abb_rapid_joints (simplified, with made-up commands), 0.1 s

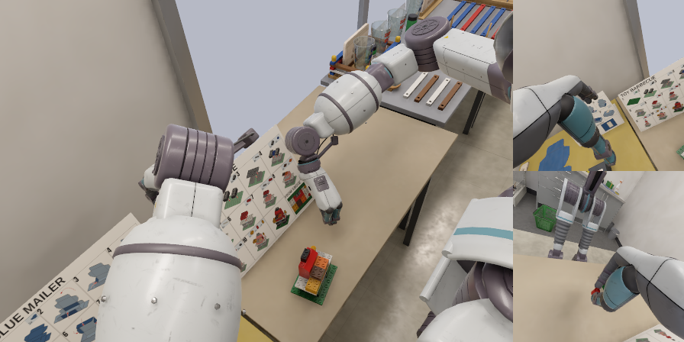R joints 89 39 -101 107 112 -69 -89, 454 -46 102, -3 1 -100, -85 53 3, 2, tips 21 41 153, 24 72 155, 9 55 79. L joints 105 80 -66 134 78 -86 53, 520 328 505, 0 0 -100, -100 0 0, 119, tips 22 14 152, 30 -130 154, 6 -130 154. Torso joints 534. Base. Camera 109 517 1052, 50 -46 -74, -76 -64 -12
T_ROB_R: MoveAbsJ [88.7,38.5,-101.2,107.1,112.0,-69.2,-88.6], v10, fine, tool0;
T_ROB_R: g_MoveTo 2.0;
T_ROB_R: Set_thumb [21.4,41.1,152.8];
T_ROB_R: Set_index [24.1,71.9,154.8];
T_ROB_R: Set_middle [9.1,55.1,78.8];
T_ROB_L: MoveAbsJ [105.3,80.3,-65.9,133.9,77.6,-85.6,52.6], v10, fine, tool0;
T_ROB_L: g_MoveTo 119.0;
T_ROB_L: Set_thumb [21.5,13.5,151.9];
T_ROB_L: Set_index [29.9,-129.7,153.6];
T_ROB_L: Set_middle [5.8,-130.2,154.5];
Set_torso [534.2];
Set_base [0.0,0.0,0.0];

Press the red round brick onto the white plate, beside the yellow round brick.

T_ROB_R: MoveAbsJ [88.1,34.0,-101.8,110.1,109.7,-65.0,-81.3], v400, fine, tool0;
T_ROB_R: g_MoveTo 0.4;
T_ROB_R: Set_thumb [22.4,50.1,150.7];
T_ROB_R: Set_index [25.3,62.4,151.9];
T_ROB_R: Set_middle [9.1,55.1,78.7];
T_ROB_L: MoveAbsJ [105.4,80.3,-65.8,133.9,77.6,-85.6,52.6], v10, fine, tool0;
Set_base [-0.1,0.0,0.0];
